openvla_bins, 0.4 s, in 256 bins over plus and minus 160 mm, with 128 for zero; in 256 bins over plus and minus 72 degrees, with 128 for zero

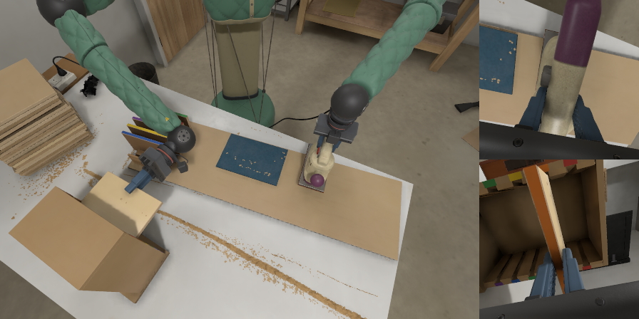R -303 86 688, -58 72 -38, -3 -49 -87, 11. L 283 -44 796, 3 49 87, 93 29 -20, 34. Base. Camera 1669, -3 -49 -87

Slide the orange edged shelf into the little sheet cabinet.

115 150 116 127 128 129 13 128 128 128 128 128 128 57 128 128 128
